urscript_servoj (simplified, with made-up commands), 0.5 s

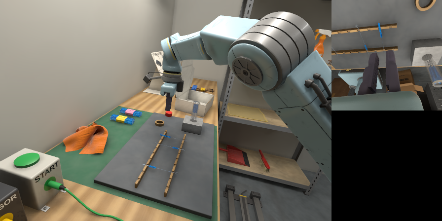R joints -3 46 -59 75 8 100 90, 569 -258 138, -2 5 -100, 8 -99 -6, 14. Torso joints 373. Base. Camera 451 318 364, 20 -90 -39, -96 -25 10
servoj([-0.0488, 0.7955, -1.0342, 1.3054, 0.1470, 1.7532, 1.5632])
rq_move(205)
set_torso([0.373])
set_base([0.000, 0.000, 0.0000])

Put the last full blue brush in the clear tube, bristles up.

servoj([-0.0514, 1.0043, -1.0154, 1.1469, -0.0595, 1.9531, 1.6632])
